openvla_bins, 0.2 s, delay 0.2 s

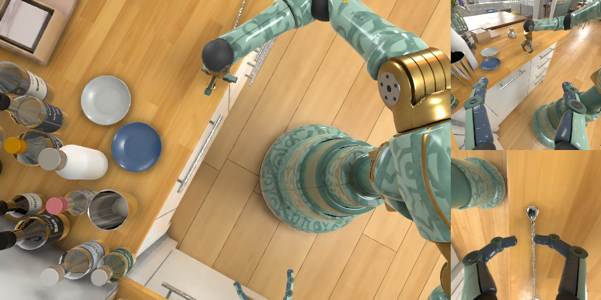R -15 -179 1030, 0 8 100, -94 -34 3, 17, tips 0 -15 84, 0 13 85. L 70 236 756, -21 -87 45, 98 -21 4, 83, tips 0 50 96, 0 -49 97. Camera 1950, 0 -8 -100

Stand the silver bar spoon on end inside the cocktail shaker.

129 119 136 128 128 128 52 128 128 128 128 128 128 128 128 128 128 128 128 255 128 128 128 128 128 128
